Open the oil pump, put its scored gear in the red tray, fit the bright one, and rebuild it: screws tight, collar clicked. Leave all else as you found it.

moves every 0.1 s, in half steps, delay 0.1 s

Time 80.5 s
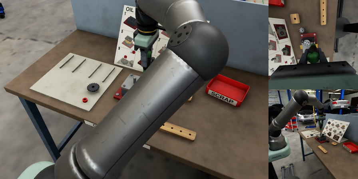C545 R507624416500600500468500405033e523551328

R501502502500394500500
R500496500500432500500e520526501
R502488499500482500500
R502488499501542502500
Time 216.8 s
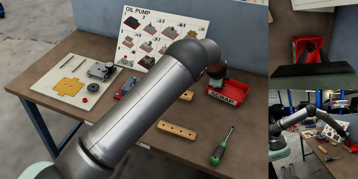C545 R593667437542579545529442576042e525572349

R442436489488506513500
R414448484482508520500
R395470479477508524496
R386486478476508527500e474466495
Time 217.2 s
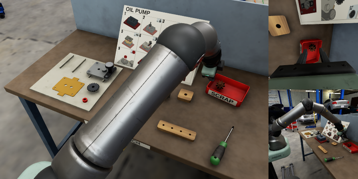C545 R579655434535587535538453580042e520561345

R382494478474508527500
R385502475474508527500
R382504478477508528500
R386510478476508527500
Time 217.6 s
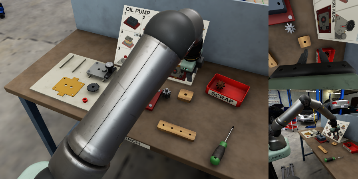C545 R554654429518597517550476583038e514554346

R397512478477508524500
R419518485482506520500e496508512
R446520489488504513500
R472522494492504507500
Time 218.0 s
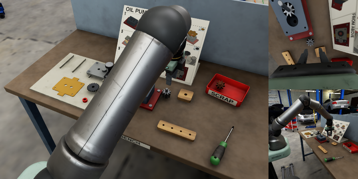C545 R534657425503600502557497582038e510553348

R487520499
R496518500499500503500
R500512500
hold
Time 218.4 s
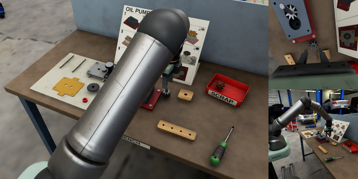C545 R531661425500600500558500582038e511555350

hold
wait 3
R500510500
R500522500
R501532502500498500500
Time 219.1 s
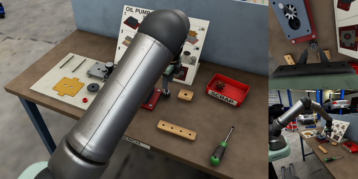C545 R531662425500600500558500582038e511556350

R501536502
R500532500
R498522501
R498514501
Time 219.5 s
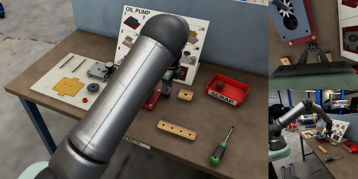C545 R531669425500600500557500582038e512559353

R500510500
hold
hold
R500500500500500500462
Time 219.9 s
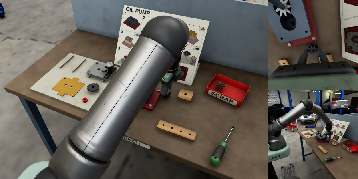C545 R531671425500600500557500582038e512561354

hold
hold
hold
hold
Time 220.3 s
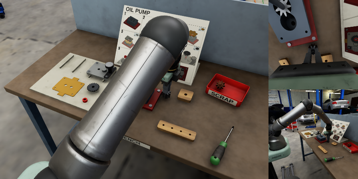C545 R531671425500600500557500582011e512561354

hold
R500492500
R500480500
R500464500e499484486
R498450501e497478482
R492432501500498500500
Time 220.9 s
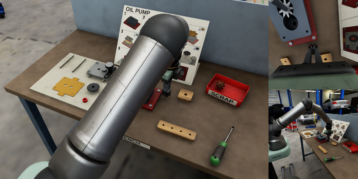C545 R531667425500600500557500582011e512559352

R479418502500496500500
R454424503500492500500
R431442506500488500500
R415466508500486500500
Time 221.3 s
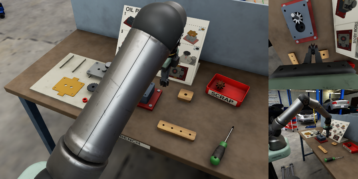C545 R524650426500600500553500585011e505548347

R410488507500486500500e471482503
R422512505500488500500
R441528504500490500500
R468534502
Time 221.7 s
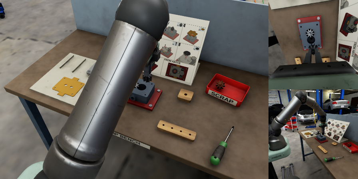C545 R508648427500600500545500589011e500546348

R490532502
R500524500
R500516500
R500510500
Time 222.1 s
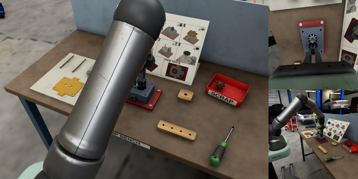C545 R504655428500600500543500590011e499548351

R500508500
hold
hold
hold
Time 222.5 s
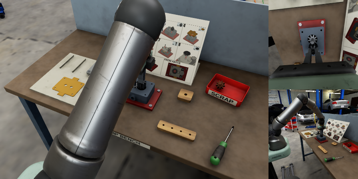C545 R504657428500600500543500590011e500549352

hold
hold
R502502499503498507500
R504506499505498513500
R504508499504500511500
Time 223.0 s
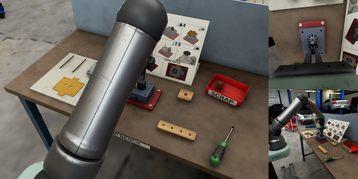C545 R504658427495600502543500590011e502549351

R500506500503500507500
R503504501
R504502500
R503502497
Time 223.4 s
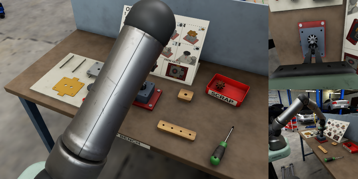C545 R504659427492600503542501591011e504550350

R502502495
R501500497
R503500501498502494500
R501502502496500491500
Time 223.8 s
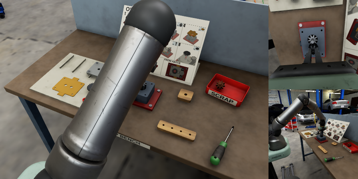C545 R504660427492600504543500590011e505550350

R500502500496500491500
R500500500498500494500
hold
hold
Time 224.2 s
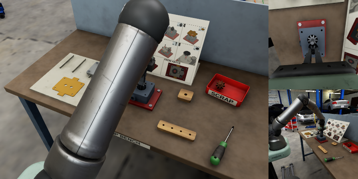C545 R504660427497600501543500590011e502550352

R502500499499500498500
R500502500498500494500
R500506500498500494500
R500510500
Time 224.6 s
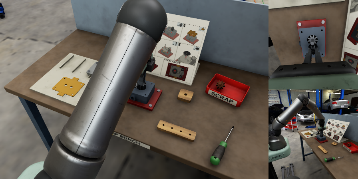C545 R504661428499600501543500590011e501550353

R500512500
R500510500
R500510500
R500510500
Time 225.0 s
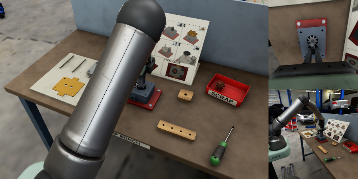C545 R504663428500600500543500590011e500551354

R500510500
R500510500e508508503
R500510500
R500508500
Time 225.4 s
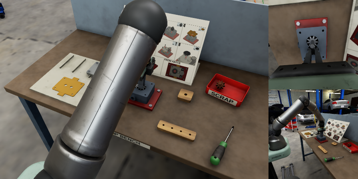C545 R504666428500600500543500590011e501552355

hold
hold
R500498500
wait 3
R500500500500500500515
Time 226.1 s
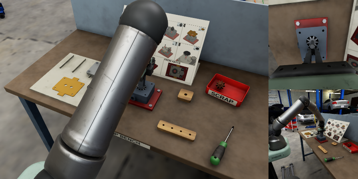C545 R504666428500600500543500590011e501553355

hold
hold
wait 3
R500496500
R500490500
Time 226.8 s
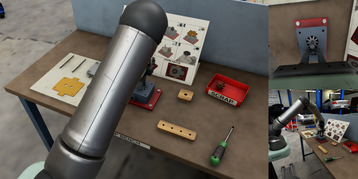C545 R504666428500600500543500590026e501553355

R500478500
R500468500
R500452500
R494440500500500500540
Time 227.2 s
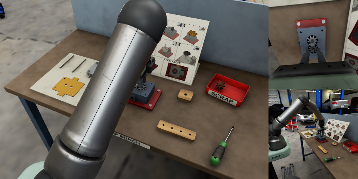C545 R504662428500600500543500590026e501551354

R463444504500500500540
R429458511500500500540e467480498
R409476514497500499540e463488510
R403488515498500501526
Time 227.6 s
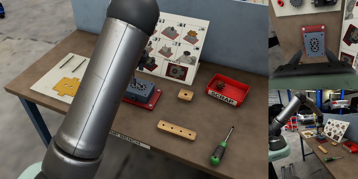C545 R496650429500600501543499590084e495545351

R401496515500500500500
R400500514
R400502514
R401504515e460508524
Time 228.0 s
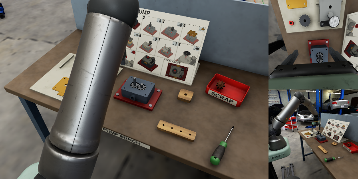C545 R474649432500600500543500590110e486544355

R401506515e462514528
R401510515e457516528
R401516515e454518531
R403522515e452522532
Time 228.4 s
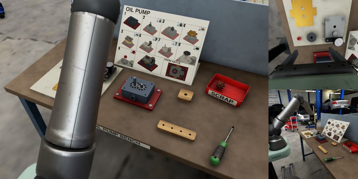C545 R449651436500600500543500590110e474547363

R406532513e453528534
R411540514e453534534
R425550512e457538534
R443558508e467540530
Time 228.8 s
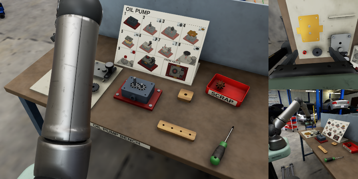C545 R432657439500600500543500590110e466553369

R467552504
R486542501
R496528501
R500520500
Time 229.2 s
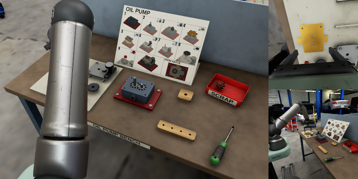C545 R423668440500600500543500590110e460560374

R500512500
R500508500
hold
hold
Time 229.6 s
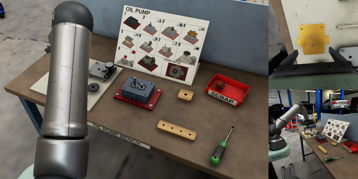C545 R423671440500600500543500590110e460562375

hold
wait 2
R500510500
R500520500
R500526500
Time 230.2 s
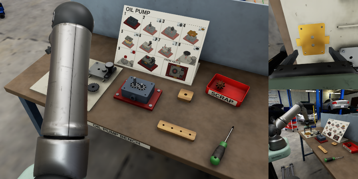C545 R423673440500600500543500590110e460562375

R500526500
R500522500
R500518500
R500512500
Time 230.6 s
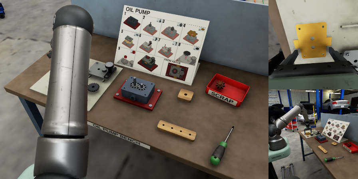C545 R423678440500600500543500590110e459565377

R500508500
hold
hold
R500500500500502500460
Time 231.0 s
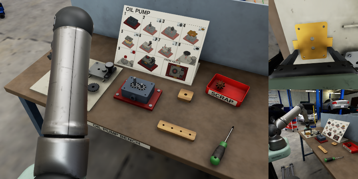C545 R423679440500600500543500590110e459566378

R500500500500502500460
R500500500500500500460
R500500500500500500490
R500500500500500500490
R500500500500500500490
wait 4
R500494500
R500486500
R501474502
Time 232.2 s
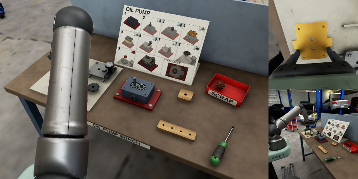C545 R423679440500600500543500590096e459566378

R503462501
R510434498e518466480
R522412496
R546410492
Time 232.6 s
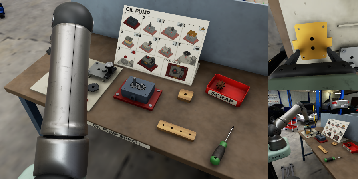C545 R424670440500600500543500590096e460561375

R567422489
R585438486
R595452484e554464462
R599464485e555472465
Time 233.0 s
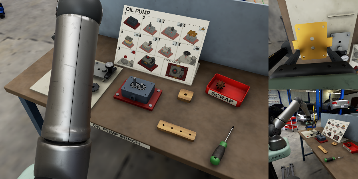C545 R438653438500600500543500590096e469549366

R604474485e551478465
R605482482e550482468
R606486484e548486468
R606490484e545490472
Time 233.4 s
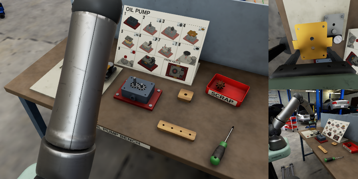C545 R460647434500600500543500590096e480544358

R605494482e544494474
R605496482e544498476
R606500484
R601506484
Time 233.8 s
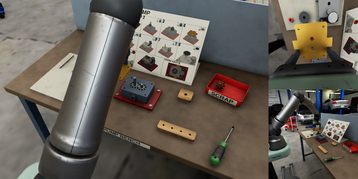C545 R484646430500600500543500590096e490543352

R593512485
R573516488
R547520494
R522520496
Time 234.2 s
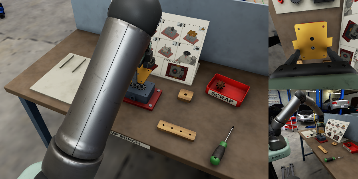C545 R504649427500600500543500590096e498545349

R507518497
R502512499
R498508501
hold
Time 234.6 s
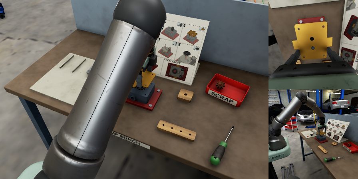C545 R507653426500600500543500590096e500546350

hold
R500498500
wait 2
R500500500
R500502500e508506499
R500506500
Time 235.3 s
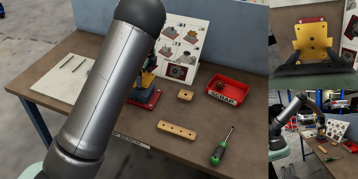C545 R506654426500600500543500590096e500547350

R500508500
R498508501
R500510500
R502510499
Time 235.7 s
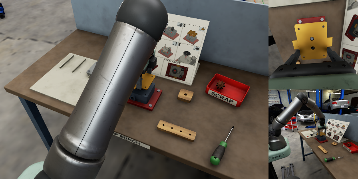C545 R506656426500600500543500590096e501548351

R500508500
R500508500
R500510500
R500510500
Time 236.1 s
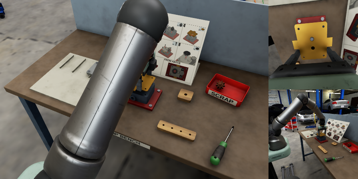C545 R506659426500600500543500590096e501549351

R500510500
R500510500
R500510500
R500508500
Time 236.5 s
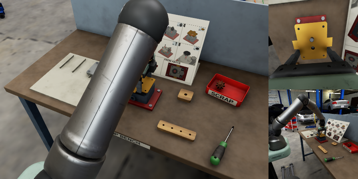C545 R506661426500600500543500590096e501550352

R500508500
R500510500
R500510500
R499508498
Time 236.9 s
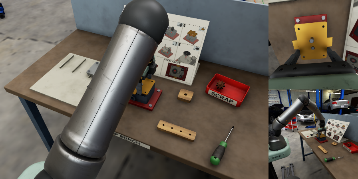C545 R507664426500600500543500590096e502551353

R499508498
R500510500
R500510500
R500506500
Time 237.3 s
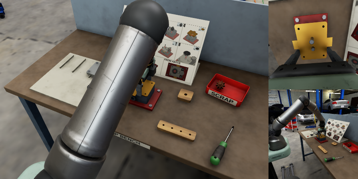C545 R506666426500600500543500590096e502552354

hold
hold
R500498500
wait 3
R500500500500500500514
hold
